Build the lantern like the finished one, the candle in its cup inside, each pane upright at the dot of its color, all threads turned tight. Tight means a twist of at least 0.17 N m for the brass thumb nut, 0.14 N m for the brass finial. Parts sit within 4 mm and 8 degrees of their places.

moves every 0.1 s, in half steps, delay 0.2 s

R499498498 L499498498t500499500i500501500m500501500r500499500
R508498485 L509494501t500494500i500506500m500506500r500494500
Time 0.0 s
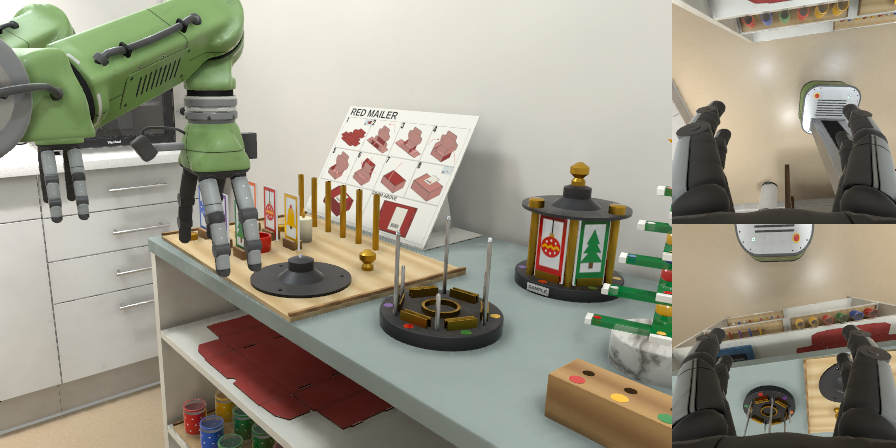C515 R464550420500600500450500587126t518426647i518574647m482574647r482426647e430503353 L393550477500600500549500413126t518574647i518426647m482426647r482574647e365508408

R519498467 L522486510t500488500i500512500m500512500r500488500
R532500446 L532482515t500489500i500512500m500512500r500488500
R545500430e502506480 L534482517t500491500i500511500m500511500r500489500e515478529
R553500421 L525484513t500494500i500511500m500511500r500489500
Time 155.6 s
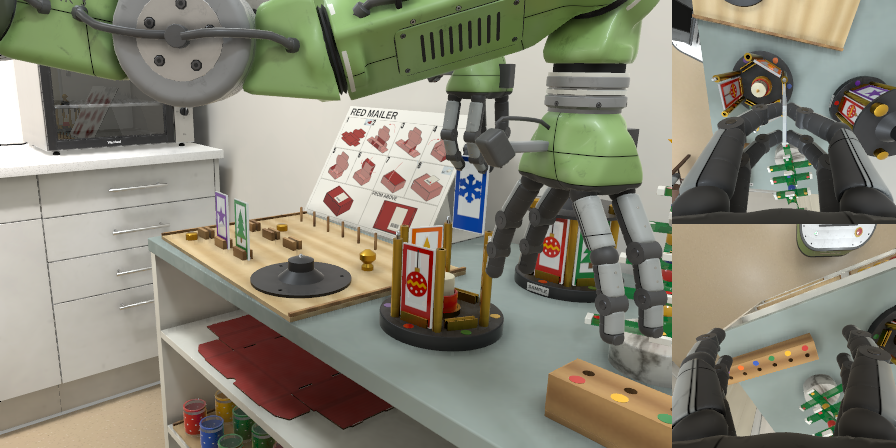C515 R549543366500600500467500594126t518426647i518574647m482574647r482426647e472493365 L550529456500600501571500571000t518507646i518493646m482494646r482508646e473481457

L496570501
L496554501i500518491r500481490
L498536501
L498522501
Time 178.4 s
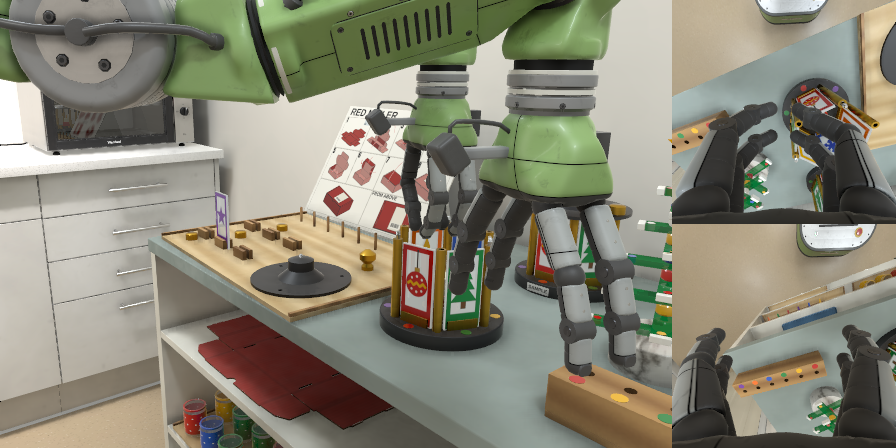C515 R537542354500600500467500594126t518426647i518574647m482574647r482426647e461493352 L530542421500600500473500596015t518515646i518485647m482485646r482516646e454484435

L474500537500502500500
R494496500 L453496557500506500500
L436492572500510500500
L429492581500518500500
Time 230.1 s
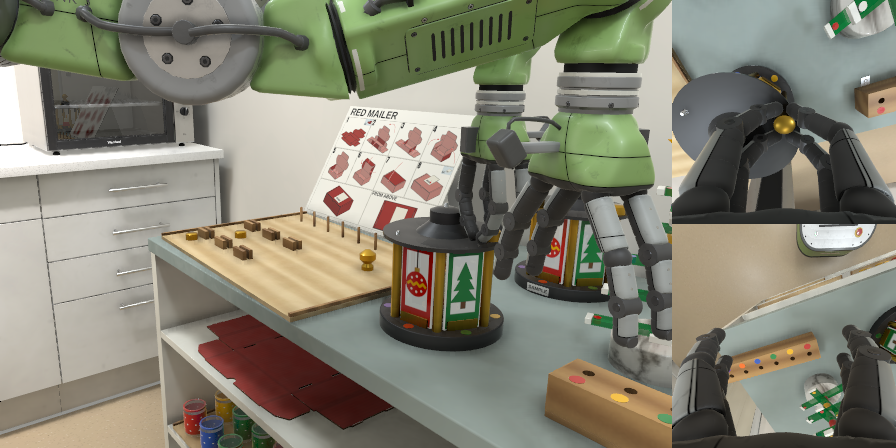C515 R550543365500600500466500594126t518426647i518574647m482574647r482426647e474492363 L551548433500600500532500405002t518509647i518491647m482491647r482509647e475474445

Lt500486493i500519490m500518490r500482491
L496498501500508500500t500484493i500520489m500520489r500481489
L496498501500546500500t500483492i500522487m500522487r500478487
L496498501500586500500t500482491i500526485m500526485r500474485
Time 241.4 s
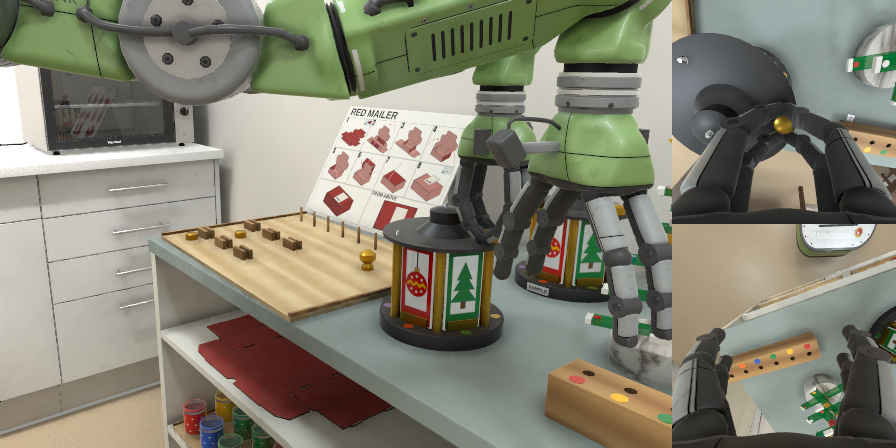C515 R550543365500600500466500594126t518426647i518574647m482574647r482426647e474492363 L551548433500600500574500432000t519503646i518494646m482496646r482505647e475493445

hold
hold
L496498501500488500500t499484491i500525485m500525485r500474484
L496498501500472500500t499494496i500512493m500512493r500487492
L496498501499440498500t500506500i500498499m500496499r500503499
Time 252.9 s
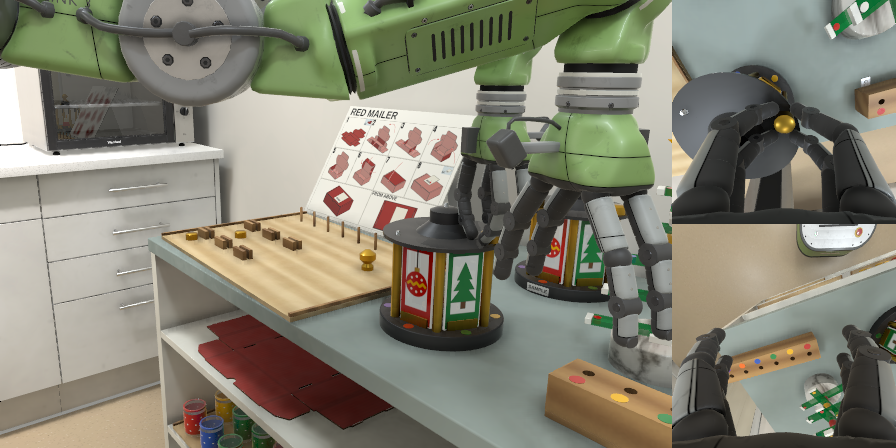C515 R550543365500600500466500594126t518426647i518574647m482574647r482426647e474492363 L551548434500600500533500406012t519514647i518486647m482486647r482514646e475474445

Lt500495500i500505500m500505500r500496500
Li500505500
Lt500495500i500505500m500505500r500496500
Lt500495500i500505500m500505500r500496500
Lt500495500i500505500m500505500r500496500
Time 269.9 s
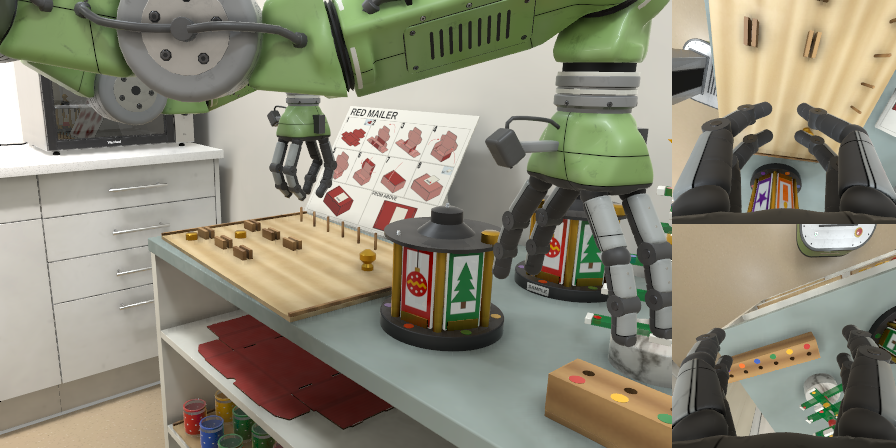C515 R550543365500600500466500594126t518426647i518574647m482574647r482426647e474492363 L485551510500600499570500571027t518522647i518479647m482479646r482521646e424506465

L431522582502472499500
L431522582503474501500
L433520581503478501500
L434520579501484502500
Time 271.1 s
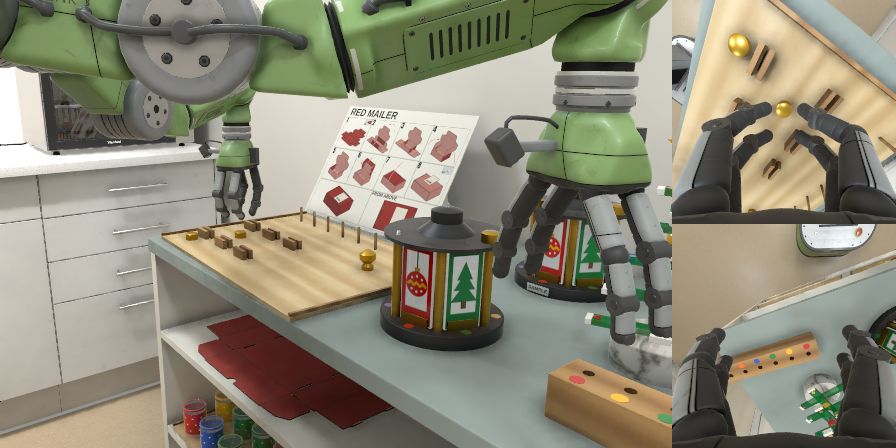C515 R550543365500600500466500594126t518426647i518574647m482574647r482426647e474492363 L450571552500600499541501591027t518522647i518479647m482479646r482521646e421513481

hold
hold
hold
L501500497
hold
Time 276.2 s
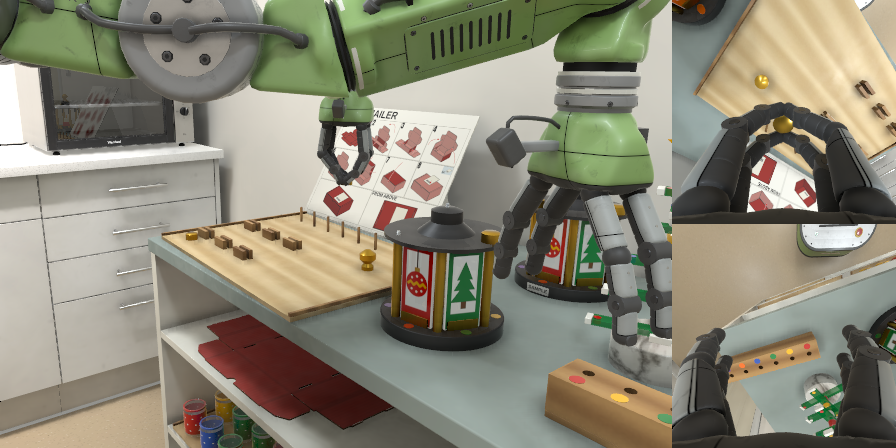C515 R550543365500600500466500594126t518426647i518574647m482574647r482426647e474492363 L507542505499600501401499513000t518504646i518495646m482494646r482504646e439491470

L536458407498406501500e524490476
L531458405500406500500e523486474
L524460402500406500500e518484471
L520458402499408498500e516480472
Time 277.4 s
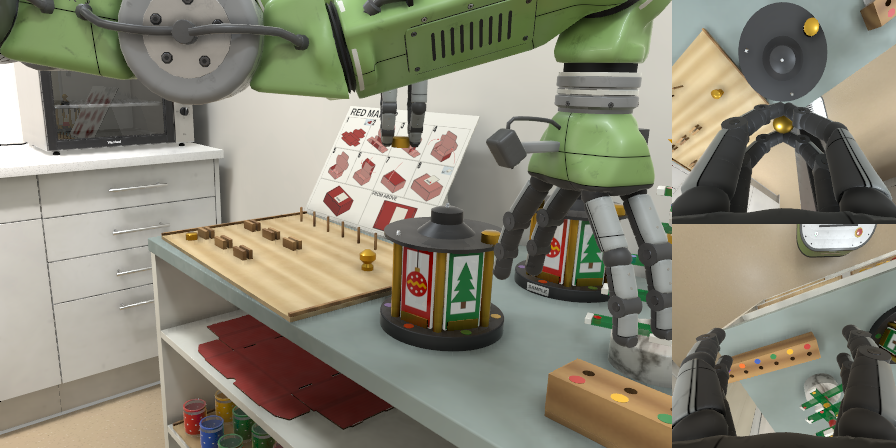C515 R550543365500600500466500594126t518426647i518574647m482574647r482426647e474492363 L522519445500600501495501400000t518504646i518495646m482494646r482504646e449479451

L496532501
L497516503
hold
L498498501499500498500
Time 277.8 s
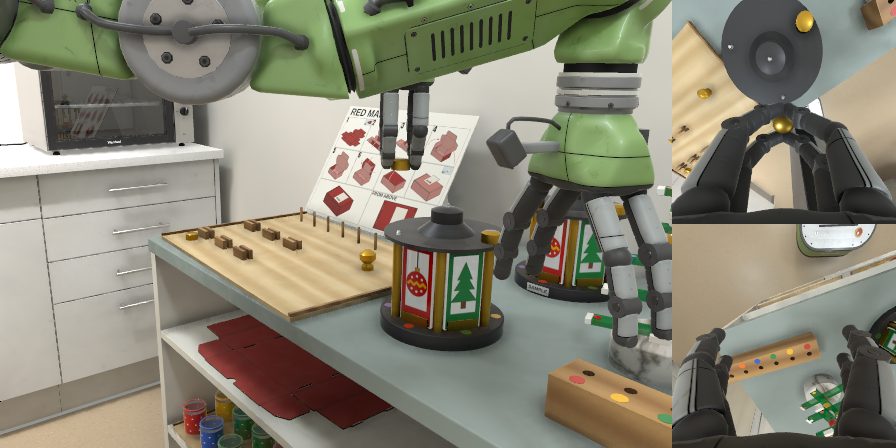C515 R550543365500600500466500594126t518426647i518574647m482574647r482426647e474492363 L522526441499600500498500400000t518504646i518495646m482494646r482504646e448484450

hold
L496500501
L496502501500498500500
L497520503500490500500
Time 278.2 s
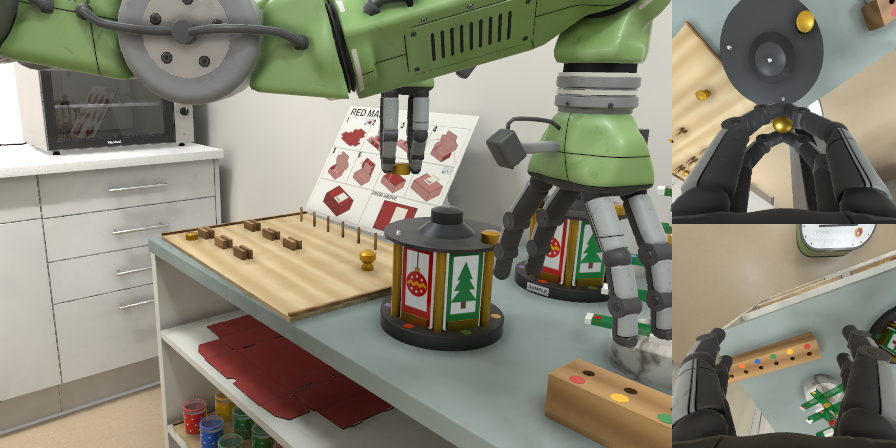C515 R550543365500600500466500594126t518426647i518574647m482574647r482426647e474492363 L522527441500600500498500400000t518504646i518495646m482494646r482504646e448485450

L496542501500482500500
L496554501500478500500
L498558501500478500500
L496556501499486498500e494520502
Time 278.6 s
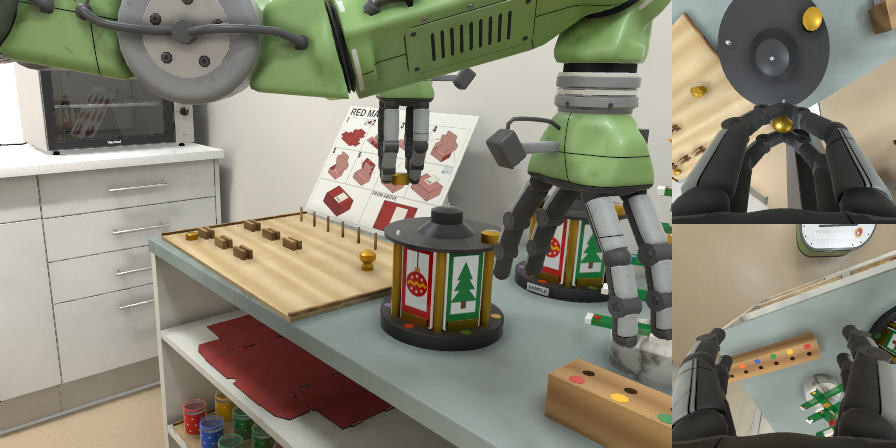C515 R550543365500600500466500594126t518426647i518574647m482574647r482426647e474492363 L522532441500600500506500400000t518504646i518495646m482494646r482504646e447487450

L496550501
L496536501
L498520501
L498508501
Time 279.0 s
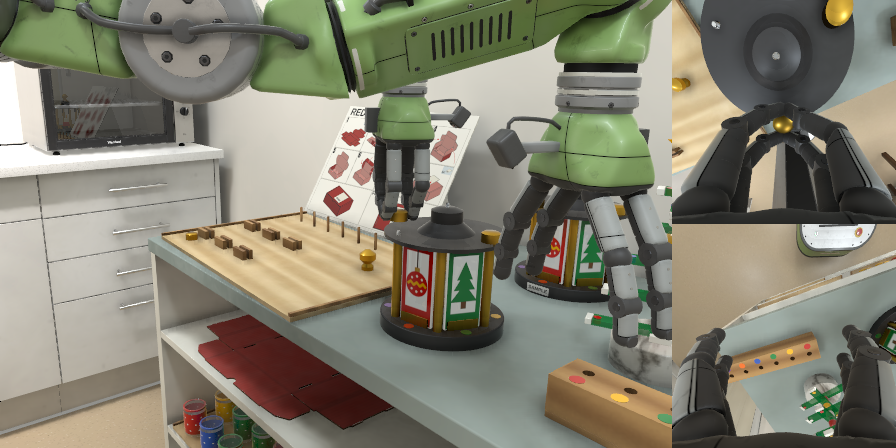C515 R550543365500600500466500594126t518426647i518574647m482574647r482426647e474492363 L522545441500600500516500401000t518504646i518495646m482494646r482504646e446492451

L496502501500500500500
Lt500476485i500534476m500533478r500467477
Lt500481490i500528483m500526485r500474484
L496500499500508500500t500478487i500533478m500531480r500469479
L496500499500544500500t500475484i500536474m500534476r500466475
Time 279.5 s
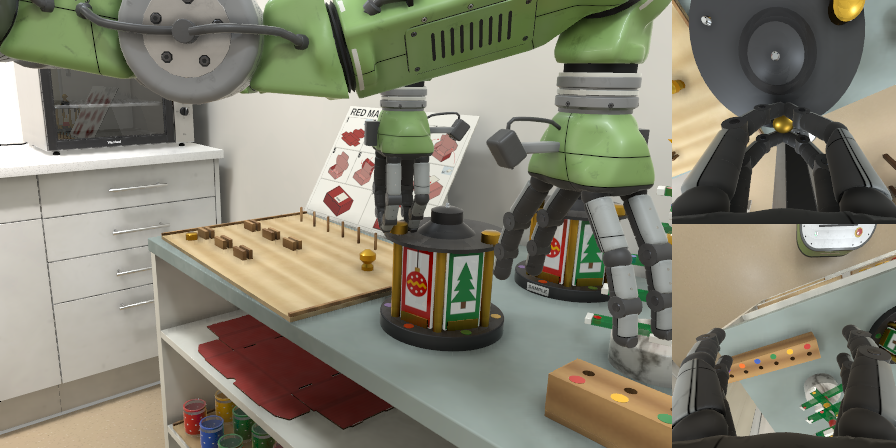C515 R550543365500600500466500594126t518426647i518574647m482574647r482426647e474492363 L522547441500600500516500401000t518504646i518495646m482494646r482504646e445493451

L496500501500584500500t500474483i500537473m500536475r500464474
L496500501500604500500
L496500499500606500500
Re503498501 L496500499500606500500e506522500
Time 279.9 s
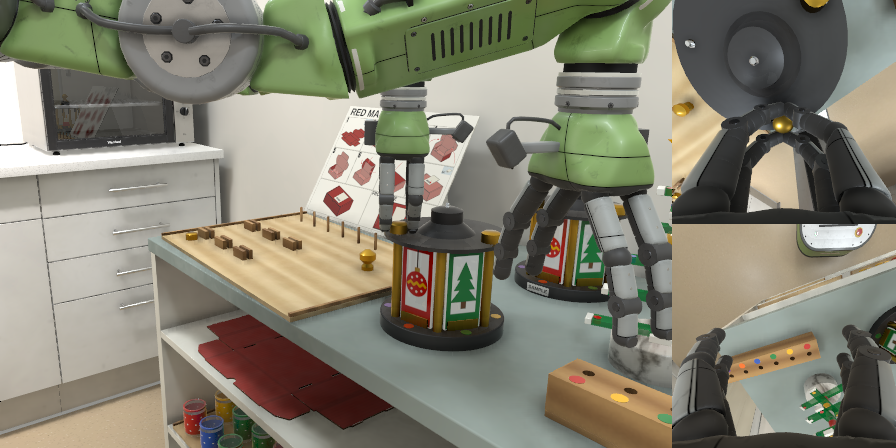C515 R550543365500600500466500594126t518426647i518574647m482574647r482426647e474492363 L522547441500600500484500401000t519504646i518495646m482495646r482504646e446494451

L498500501500606500500
L498500501500606500500
L498500501500608500500
L498500501500608500500
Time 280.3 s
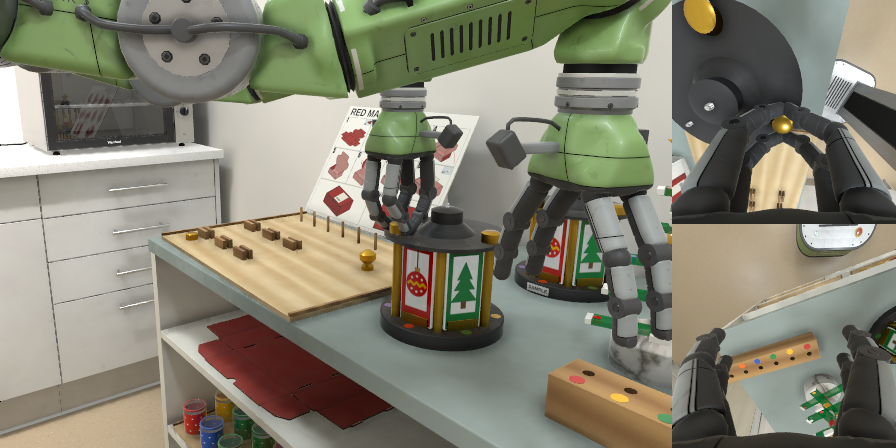C515 R550543365500600500466500594126t518426647i518574647m482574647r482426647e474492363 L522548441500600500424500435000t519504646i518495646m482495646r482504646e446499450

L498500501498606501500
L498500501500606500500
L497500499500606500500
L497500499500606500500
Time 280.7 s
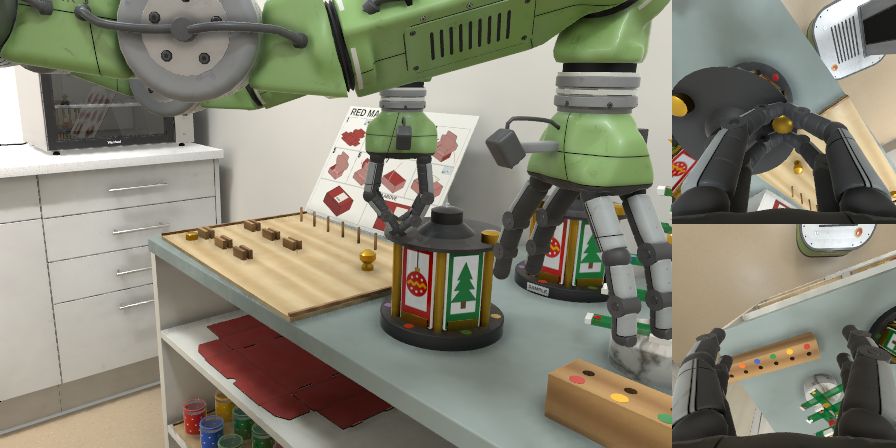C515 R550543365500600500466500594126t518426647i518574647m482574647r482426647e474492363 L522548441500600500402500520000t519504646i518495646m482495646r482504646e447501450

L497500499500606500500
L497498499500608500500
L497500499500608500500
L497500499500606500500
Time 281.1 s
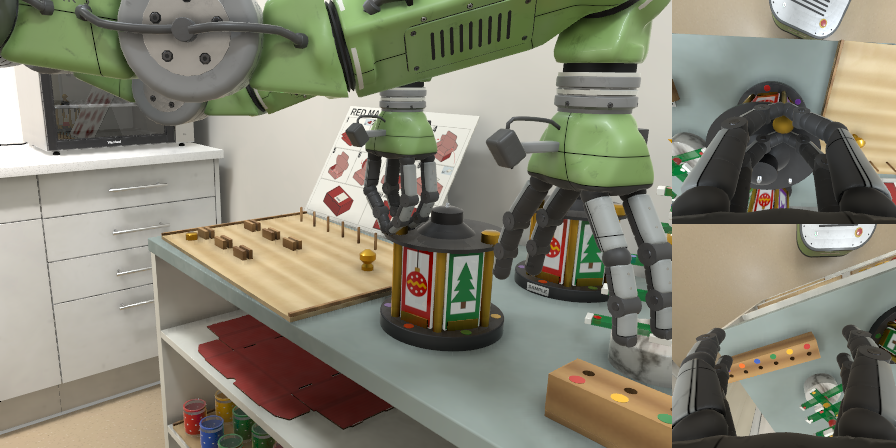C515 R550543365500600500466500594126t518426647i518574647m482574647r482426647e474492363 L522548441500600500446500584000t519504646i518495646m482495646r482504646e447504450

L496498499500606500500
L496500499500606500500
L497500499500608500500e504502499
L496498499500606500500
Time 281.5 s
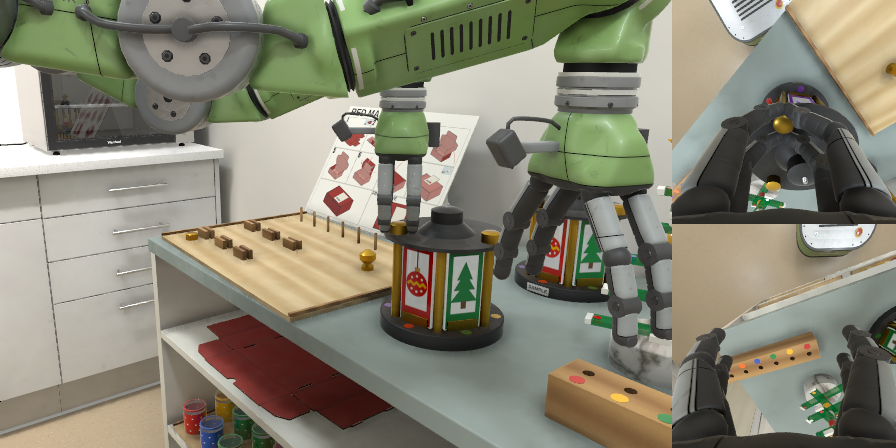C515 R550543365500600500466500594126t518426647i518574647m482574647r482426647e474492363 L522548441500600500523500597000t519504646i518495646m482495646r482504646e448507450

L496498501500606500500e502498499
L498500501500606500500
Re503502501 L498498501500608500500e502496499
L498498501500608500500
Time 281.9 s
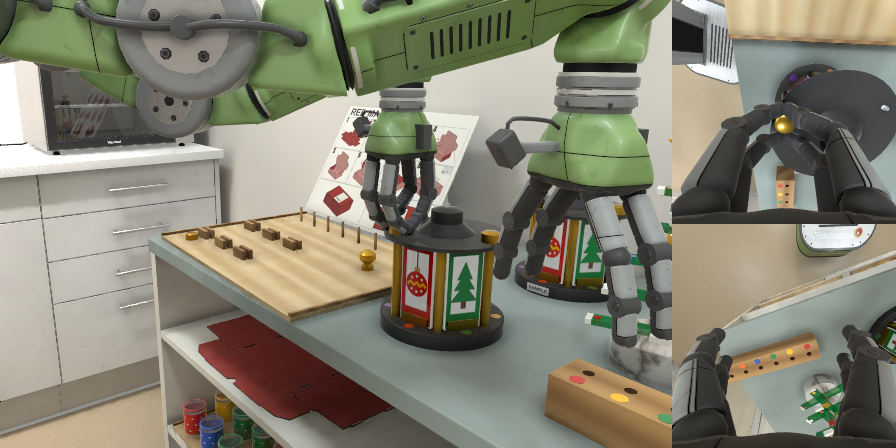C515 R550543365500600500466500594126t518426647i518574647m482574647r482426647e474491363 L522548441500600500586500551000t519504646i518495646m482495646r482504646e448508450

L498498501499606498500
L497498499499606498500
L497498499500598500500
L497498499500562500500
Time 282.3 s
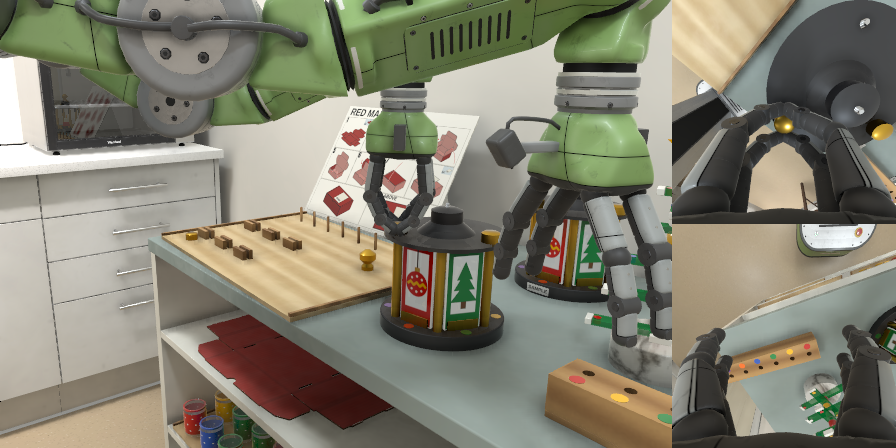C515 R550543365500600500466500594126t518426647i518574647m482574647r482426647e474492363 L522548441500600500596500473000t519504646i518495646m482495646r482504646e449508450

hold
L497498499500504500500
hold
L497498499500498500500m500535475r500465474
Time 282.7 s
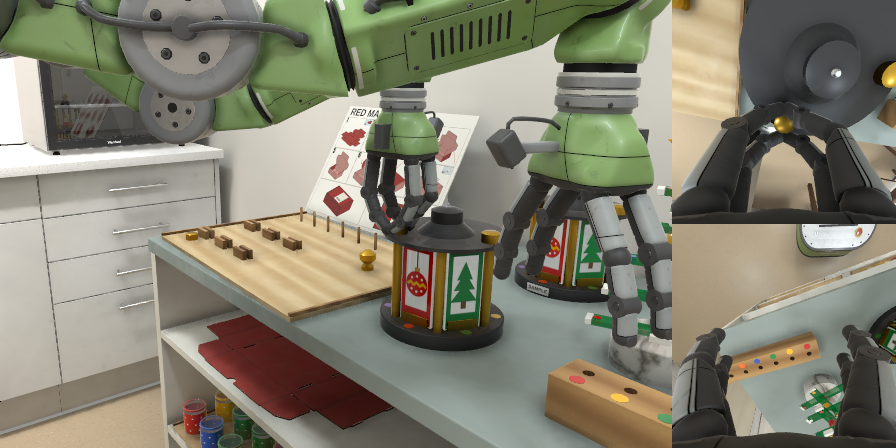C515 R550543365500600500466500594126t518426647i518574647m482574647r482426647e474492363 L522548441500600500573500432000t519504646i518495646m482495646r482504646e449510450

L497498499500488500500t500482489i500528482m500526484r500474483
L497498499500470500500t500497497i500508494m500507495r500493495
L497498499500436500500t500508500i500493499m500493500r500508500
L497498499499406498500t500509501i500491500m500492501r500510501
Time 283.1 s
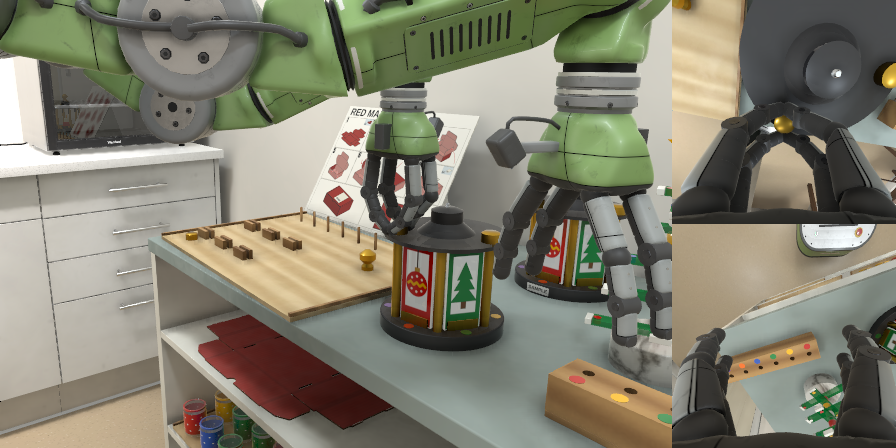C515 R550543365500600500466500594126t518426647i518574647m482574647r482426647e474492363 L522548441500600500575500434000t519504646i518495646m482495646r482504646e449510450

L496500499499394498500
L496498501500392500500i500494502r500505501
L497498503500390500500
L497500503500390500500i500499500
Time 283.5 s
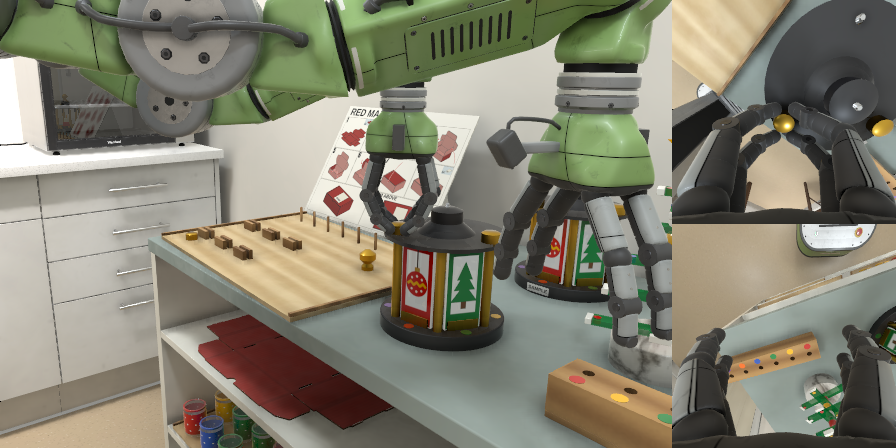C515 R550543365500600500466500594126t518426647i518574647m482574647r482426647e474492363 L522548441500600500599500489009t519513646i518488646m482488646r482512646e448507450

L498500501500392500500
L498498501500392500500
L498498501500390500500
L496498501500390500500
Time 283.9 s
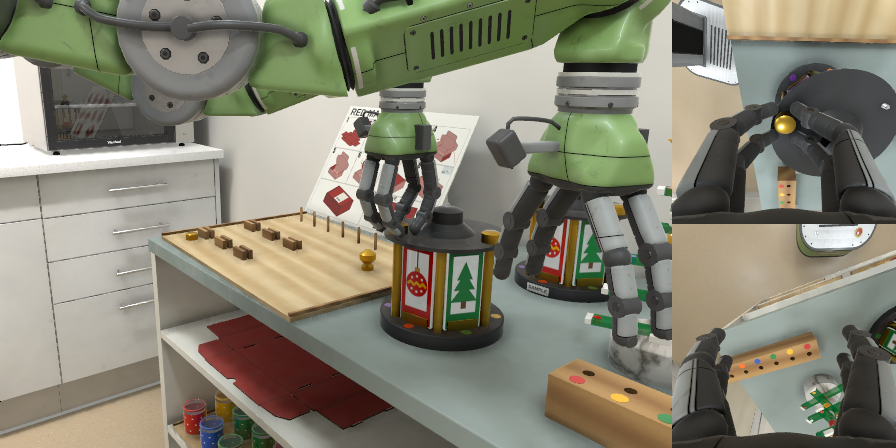C515 R550543365500600500466500594126t518426647i518574647m482574647r482426647e474492363 L522548441500600500575500566012t519514647i518486646m482486647r482514647e447503450

L498498501500392500500
L498500501500392500500
L498498501500392500500
L496498501500392500500
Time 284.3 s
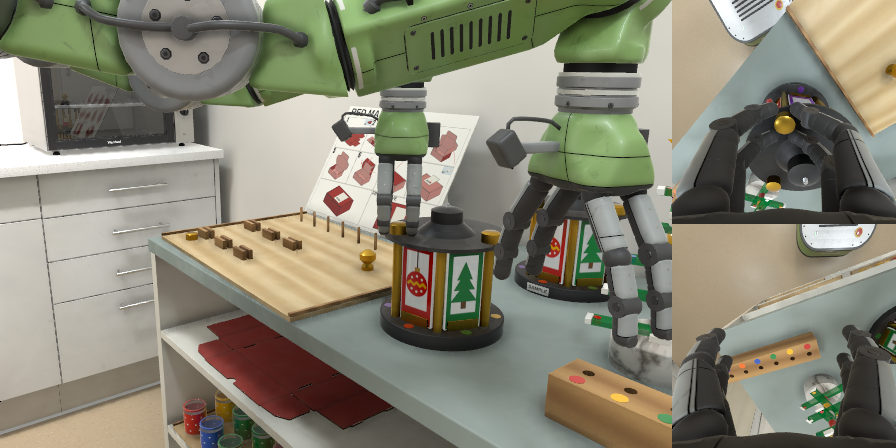C515 R550543365500600500466500594126t518426647i518574647m482574647r482426647e474492363 L522548441500600500503500600012t519514647i518486646m482486647r482514647e446499450

L496500501500392500500
L498498501499392498500
L498498501500390500500
L496498501500390500500
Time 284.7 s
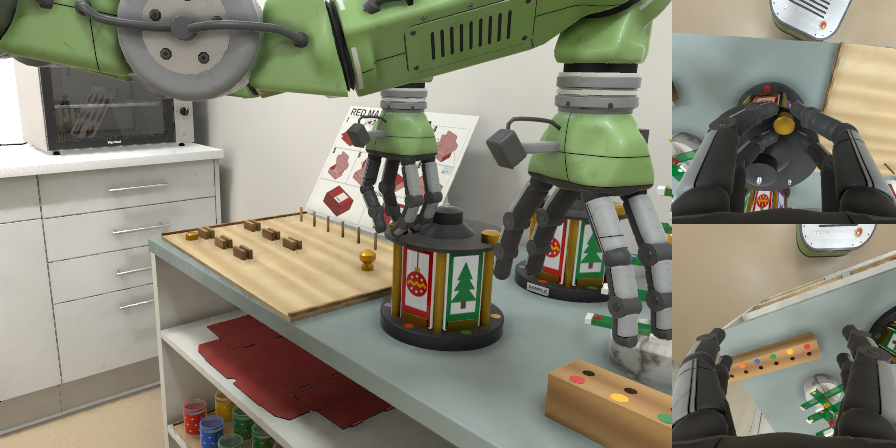C515 R550543365500600500466500594126t518426647i518574647m482574647r482426647e474492363 L522548441499600500429499570012t519514647i518486646m482486647r482514647e446495451

L497498503500392500500e500492500
L498500501500392500500
L498498501500392500500
L498498501502390499500
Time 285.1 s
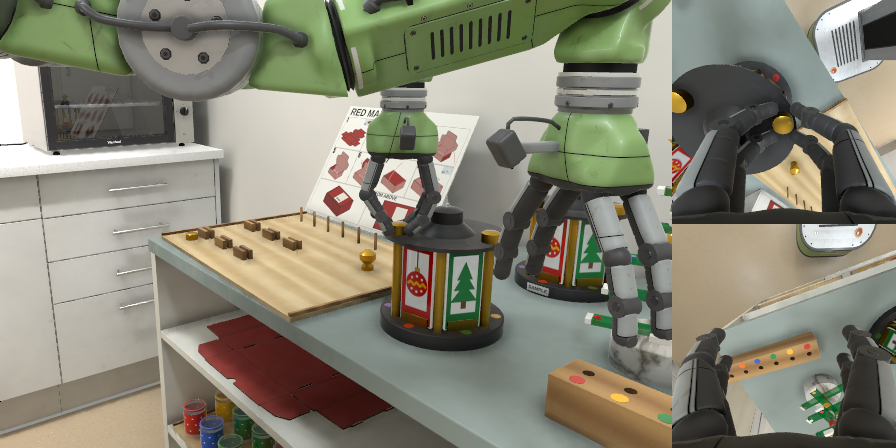C515 R550543365500600500466500594126t518426647i518574647m482574647r482426647e474492363 L522548441499600500400499495012t519514647i518486646m482486647r482514647e445491451

L496498501502390499500e500496500
L496498499499392498500
L496500501499392498500
L498498501500398500500
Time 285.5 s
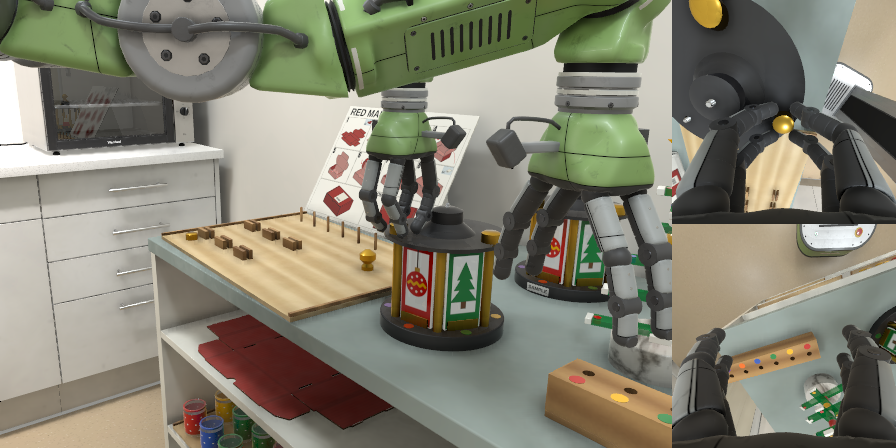C515 R550543365500600500466500594126t518426647i518574647m482574647r482426647e474492363 L522548441499600500435500424012t519514647i518486646m482486647r482514647e445489451

L498498501500436500500
hold
L498500501500496500500
hold
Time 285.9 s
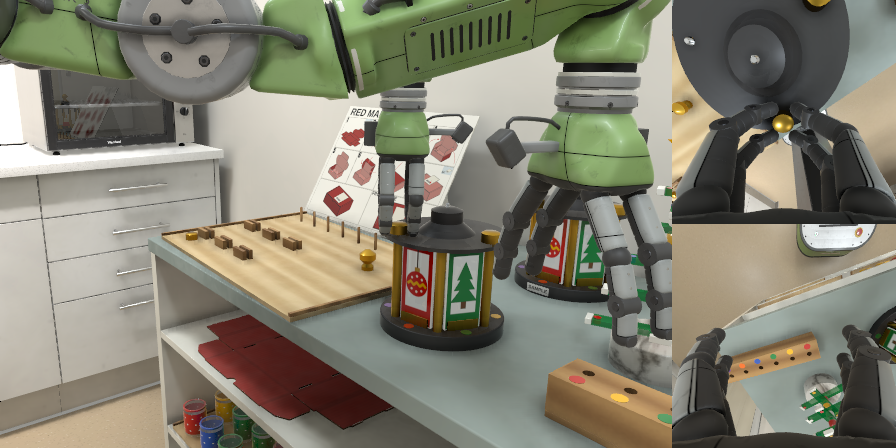C515 R550543365500600500466500594126t518426647i518574647m482574647r482426647e474492363 L522548441500600500498500400012t519514647i518486646m482486647r482514647e445486451

hold
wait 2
L494498502
hold
L497500503
